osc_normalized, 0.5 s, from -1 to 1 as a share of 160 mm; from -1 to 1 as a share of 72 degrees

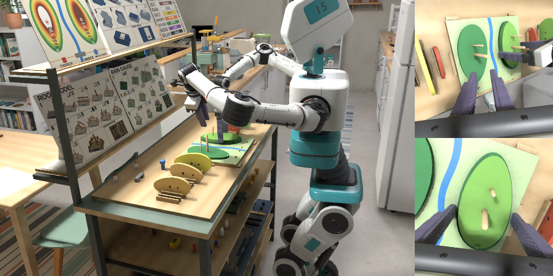R 466 -93 917, 0 0 -100, 8 -100 0, 110. L 476 136 1073, -3 -50 -87, -6 -86 50, 26. Base. Camera 8 1482 1574, 30 -88 -38, -95 -31 -4

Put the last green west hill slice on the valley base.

[-0.034, -0.106, 0.227, -0.003, -0.026, -0.014, -0.72, 0.017, -0.328, 0.033, 0.004, 0.003, 0.000, -0.49, 0.000, 0.000, 0.000]
